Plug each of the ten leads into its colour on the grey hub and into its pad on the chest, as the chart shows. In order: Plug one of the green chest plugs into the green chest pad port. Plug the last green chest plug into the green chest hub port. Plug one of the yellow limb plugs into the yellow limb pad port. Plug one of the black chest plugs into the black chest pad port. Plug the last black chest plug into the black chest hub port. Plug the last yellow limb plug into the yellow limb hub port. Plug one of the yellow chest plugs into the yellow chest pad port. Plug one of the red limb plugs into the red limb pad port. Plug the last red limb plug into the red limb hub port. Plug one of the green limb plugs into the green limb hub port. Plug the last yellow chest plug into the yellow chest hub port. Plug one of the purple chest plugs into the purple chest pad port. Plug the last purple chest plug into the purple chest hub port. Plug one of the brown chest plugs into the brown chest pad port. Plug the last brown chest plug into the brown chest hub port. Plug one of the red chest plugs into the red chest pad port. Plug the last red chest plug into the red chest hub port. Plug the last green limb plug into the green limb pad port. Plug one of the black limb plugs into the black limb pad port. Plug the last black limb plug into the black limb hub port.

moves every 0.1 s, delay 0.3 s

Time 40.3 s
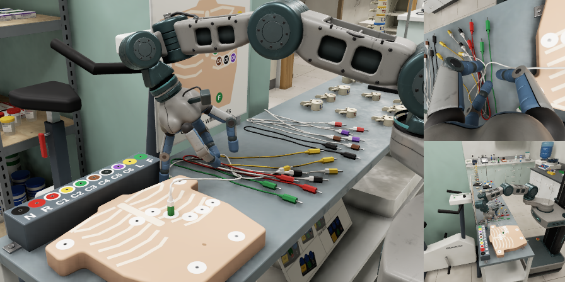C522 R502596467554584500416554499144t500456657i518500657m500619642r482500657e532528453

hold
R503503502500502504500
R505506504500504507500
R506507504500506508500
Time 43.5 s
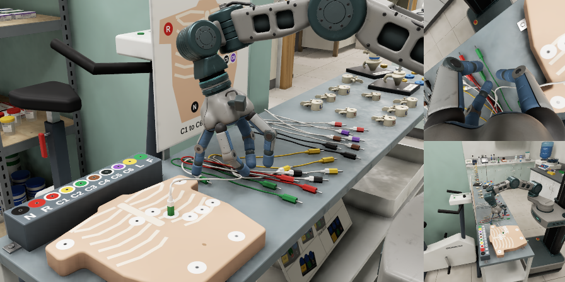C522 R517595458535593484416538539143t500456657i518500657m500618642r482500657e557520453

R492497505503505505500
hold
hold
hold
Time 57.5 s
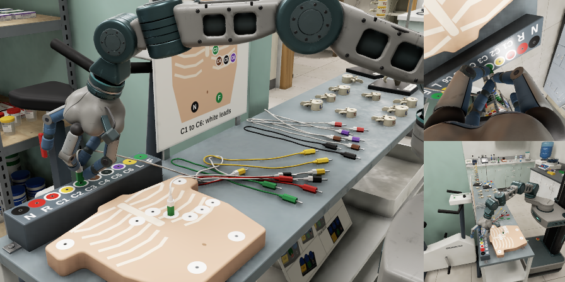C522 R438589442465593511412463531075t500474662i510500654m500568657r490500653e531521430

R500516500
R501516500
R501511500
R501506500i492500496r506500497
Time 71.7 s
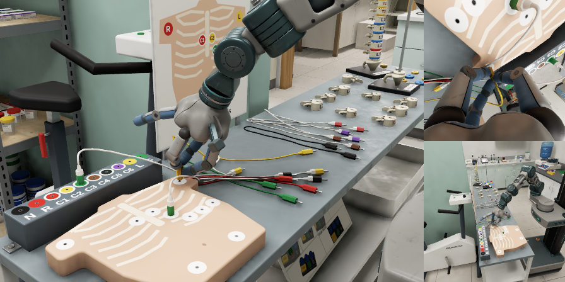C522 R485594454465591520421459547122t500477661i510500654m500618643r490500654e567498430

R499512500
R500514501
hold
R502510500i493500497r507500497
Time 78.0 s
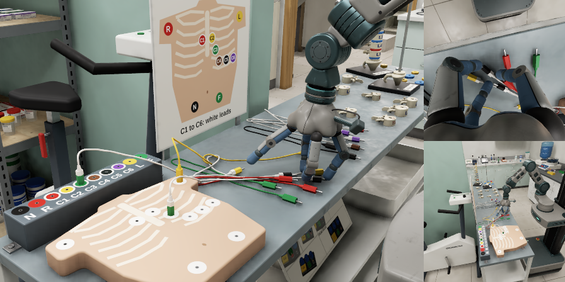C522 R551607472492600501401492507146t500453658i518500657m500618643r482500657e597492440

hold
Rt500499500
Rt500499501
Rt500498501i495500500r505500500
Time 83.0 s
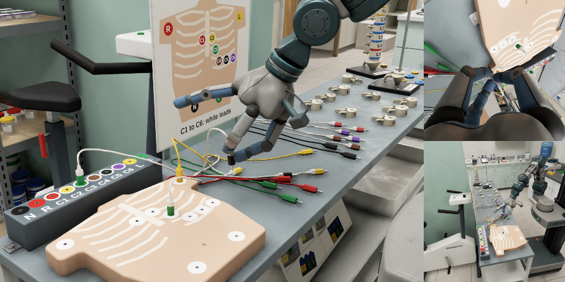C522 R505578436448584517421446527123t500476661i510500654m500618643r490500654e596481420

R495525495e476506497
R500516500e486504499
R500506500
hold
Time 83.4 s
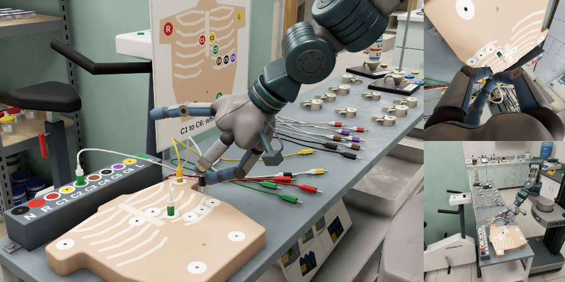C522 R497585427442579522427438529123t500476661i510500654m500618643r490500654e584483418

hold
hold
R500505501499500498500
R500509501498500496500
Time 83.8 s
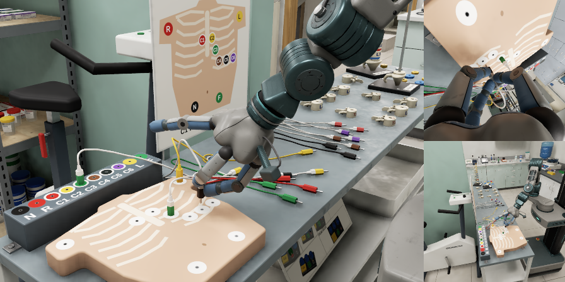C522 R497588427442578522427438529123t500476661i510500654m500618643r490500654e582484418

R500509501498500497500
R500507500
R501507500
R500507500
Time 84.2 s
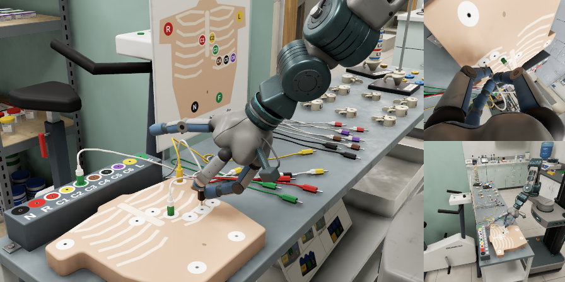C522 R497591427445581520425441530123t500476661i510500654m500618643r490500654e580485418

hold
hold
hold
hold
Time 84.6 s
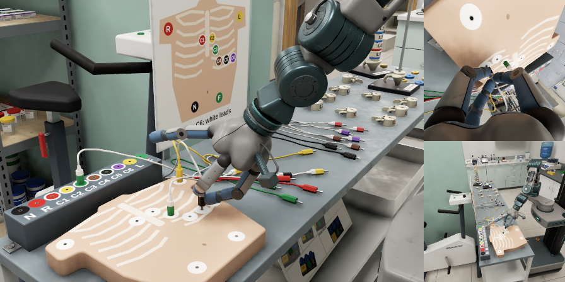C522 R497593427445581520425441530123t500477661i510500654m500618643r490500654e579485418

R499501500497500494500
R499501501494500487500
R498502501492499481500
R498502501492499480500
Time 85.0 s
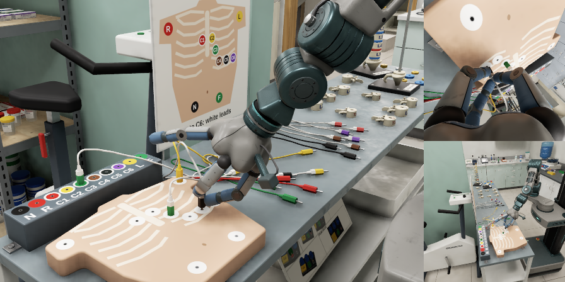C522 R497593427447583519423444531122t500477661i510500654m500618643r490500654e578485419

R498505501494499485500
R499509501497500491500
R500513500
R500516500
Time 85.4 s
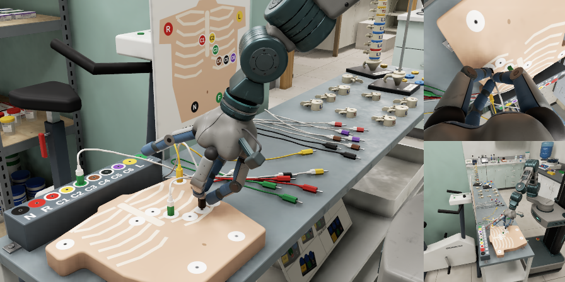C522 R496594428469594510412467535121t500478661i510500654m500618643r490500654e572486423

hold
hold
R502505500
R503500500
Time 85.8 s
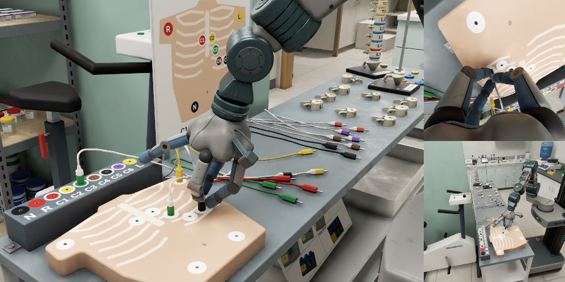C522 R496596428471595509412470536121t500478661i509500653m500618643r490500653e569487424

R502500500
hold
Ri491500495r509500495
Rr508500496
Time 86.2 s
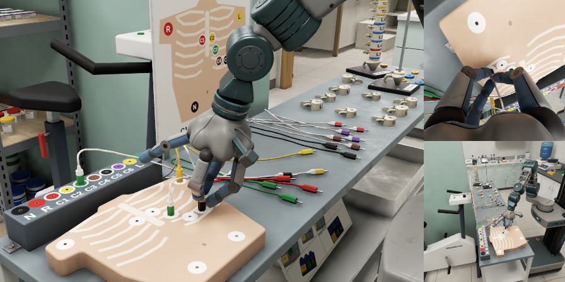C522 R496595427472596509411471535121t500478661i510500654m500618643r490500654e570487424

Rt500494498i506500500r494500500
Rt500491498
Rt500491498i506500500r494500500
Rt500490498i506500500r494500500
Rt500488499i505500501r495500501
Rt500486499i503500502r498500502
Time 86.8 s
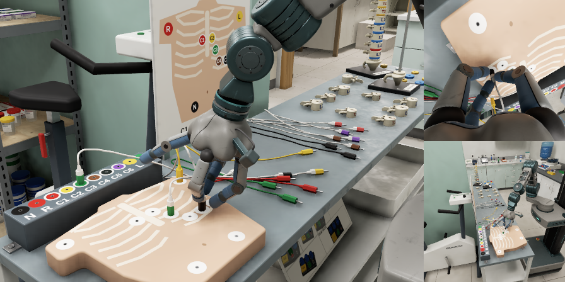C522 R497595427472596509411471535129t500471659i515500654m500618643r485500654e570487424

Rt500488500i500500502r501500502
Ri498500502
Rt500497500i499500502r501500502
hold
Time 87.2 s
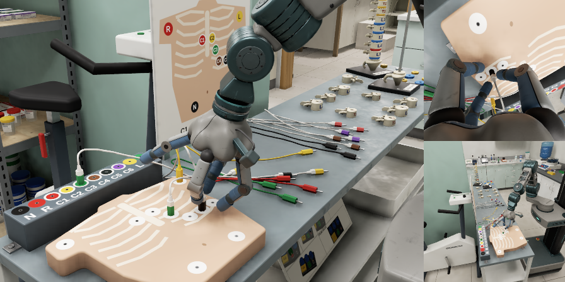C522 R497595427472596509411471535144t500456658i519500656m500618643r481500655e570487424

hold
hold
R500486500
R501471501
R503461504500499500500
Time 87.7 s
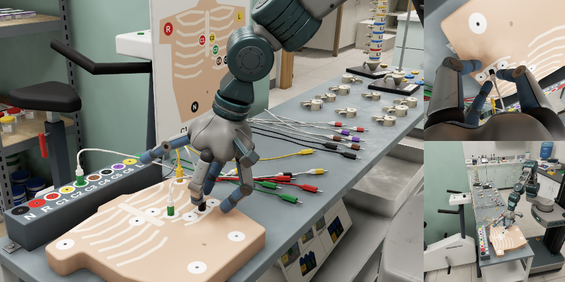C522 R497595427472596509411471535147t500453658i518500658m500618643r482500657e570487424

R507460509499498499500
R518470521499494497500
R529482534499491495500
R534492542499489494500
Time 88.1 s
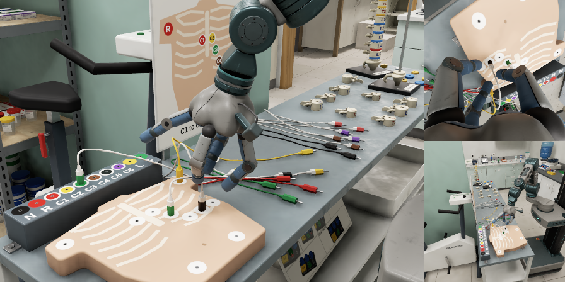C522 R498581429472596508411471534147t500453658i518500658m500618643r482500657e579482425

R535497543499488494500
R535505542499488494500
R535512541499488495500
R533519540500488494500
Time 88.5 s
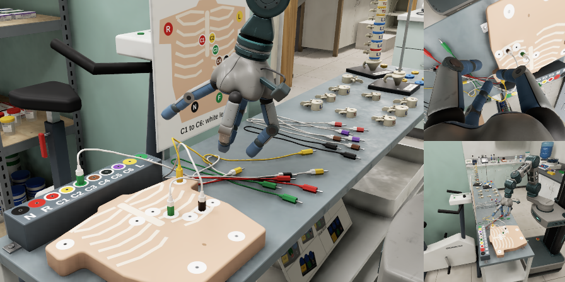C522 R511576445479598503404478520147t500453658i518500658m500618643r482500657e589480430

R532524538500488494500e500509516
R531527537501489494500e498513517
R530527535501489495500
R522526527501492496500
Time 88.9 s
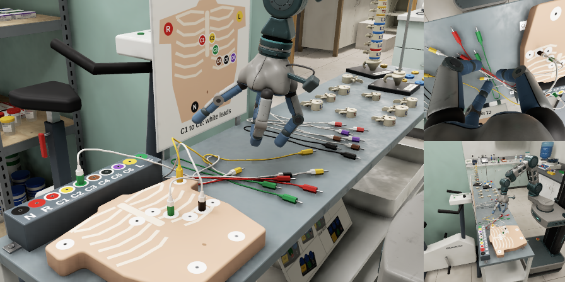C522 R526583462486599499401487503147t500453658i518500658m500618643r482500657e591482436

R514524518501495498500
R507515508501497499500
hold
hold
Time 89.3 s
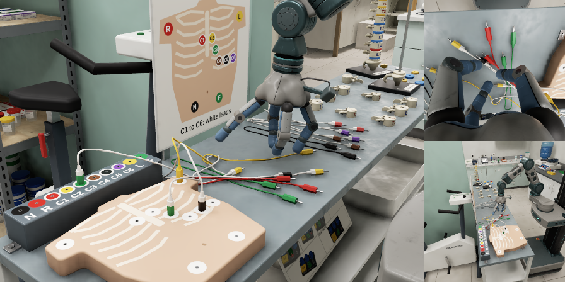C522 R535594474492600499401492490147t500453658i518500658m500618643r482500657e589486443

R499499500
R500500500500500501500
R503502499500501506500
R507505498499501513500
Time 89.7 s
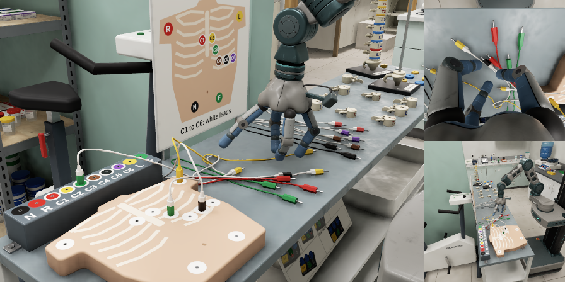C522 R536596475492600499401492489147t500453658i518500658m500618643r482500657e588487443

R510507497498501519500
R510508496498501522500
R508509497498501517500
R506510498499501510500
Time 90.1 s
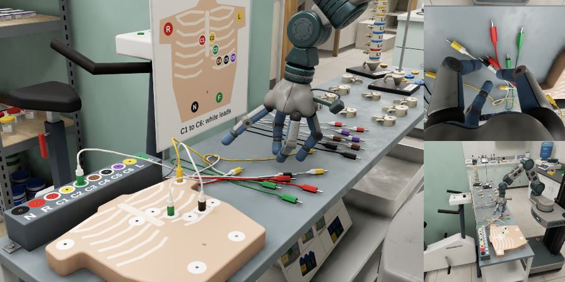C522 R538597474476597498403476490147t500453658i518500658m500618643r482500657e596486443

R503512499500501505500
R500513499500500502500
R495509497
R490505496
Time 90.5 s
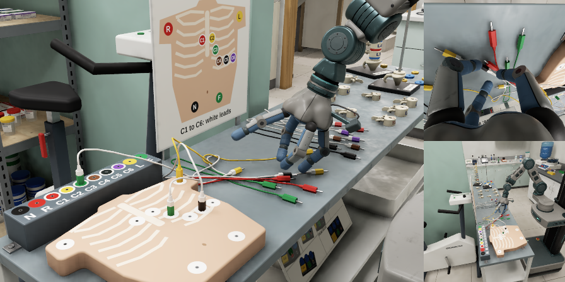C522 R540602473460592497409460492147t500453658i518500658m500618643r482500657e601488445

R488502493
R488500492
R487500492
R487499493
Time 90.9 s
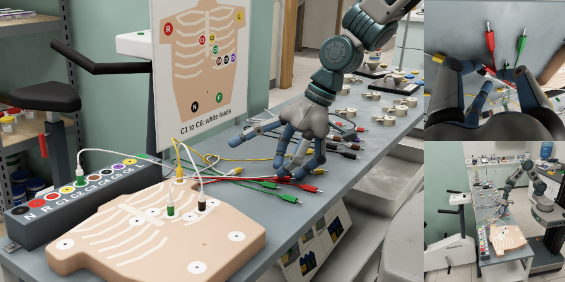C522 R537604471460591496409459492146t500453658i518500658m500618643r482500657e598489446

R488497494
R490493495
R496487499500500498500
R502483504500500494500
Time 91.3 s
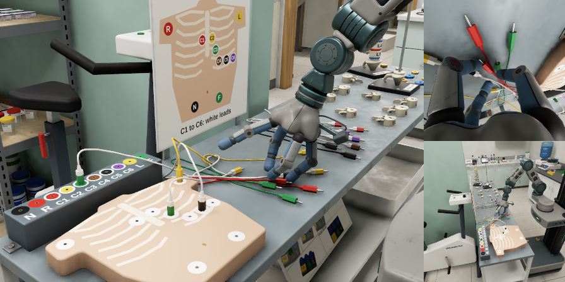C522 R531604468460591496409459492147t500453658i518500658m500618643r482500657e595489445

R507485511501500486500
R510489515502500479500
R509493514501500479500
R508494512501500483500
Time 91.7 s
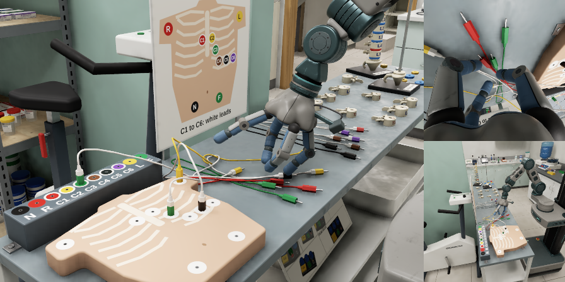C522 R532598470469595497405469492147t500453658i518500658m500618643r482500657e595486443

R505497507501500490500
R502499502
hold
hold
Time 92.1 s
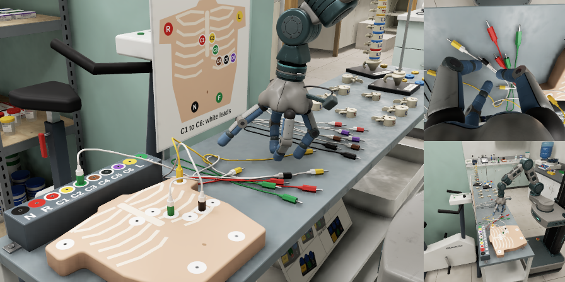C522 R536595475492600499401492491147t500453658i518500658m500618643r482500657e588486443

hold
R499510501500502500500
R500520501500503500500
R500523501500503500500
R500520501500503500500
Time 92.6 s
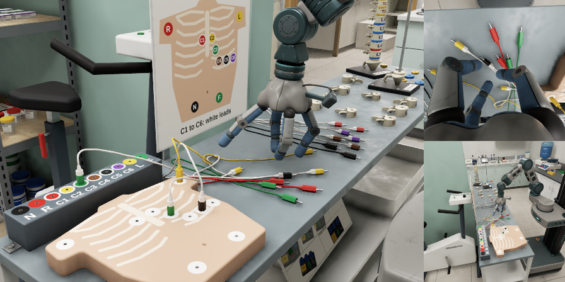C522 R536596475492600499401492491147t500453658i518500658m500618643r482500657e587487444

R500514501
R500510501e499507502
R501507500
R500506499
